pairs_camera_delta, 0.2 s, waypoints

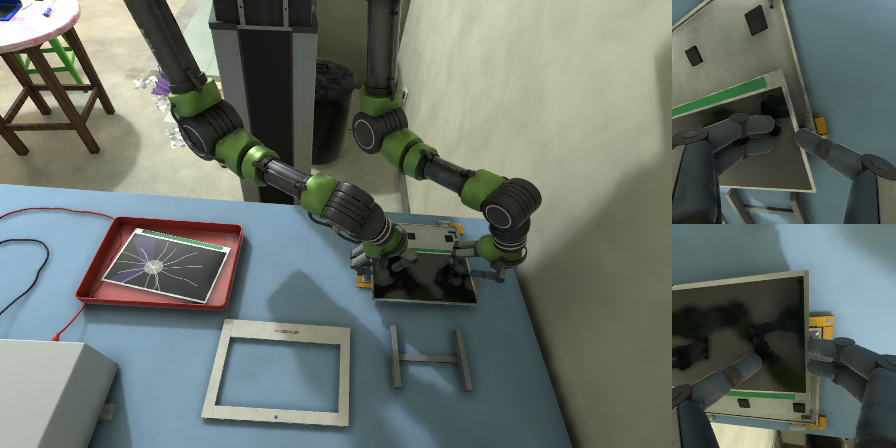R 105 105 778, 6 60 80, -100 2 6, 43, tips 0 -30 129, 12 30 130, -12 30 131. L 300 108 795, -33 47 82, 85 53 3, 20, tips 0 19 130, 12 -18 130, -12 -17 131. Base. Camera 712, 9 -59 -80

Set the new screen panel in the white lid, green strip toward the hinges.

R: position x=+6 y=-47 z=+34 rotation rx=+0.1 ry=+0.2 rz=-0.3 grip=-15 thumb thumb_x=+0 thumb_y=-1 thumb_z=+0 index index_x=+0 index_y=-10 index_z=-3 middle middle_x=+0 middle_y=-9 middle_z=-3 | L: position x=-4 y=-46 z=+36 rotation rx=+0.4 ry=-0.2 rz=+0.7 grip=-15 thumb thumb_x=+0 thumb_y=-9 thumb_z=-4 index index_x=+0 index_y=+0 index_z=+0 middle middle_x=+0 middle_y=+0 middle_z=+0 | base forward=+0 left=+0 turn_left=+0.0
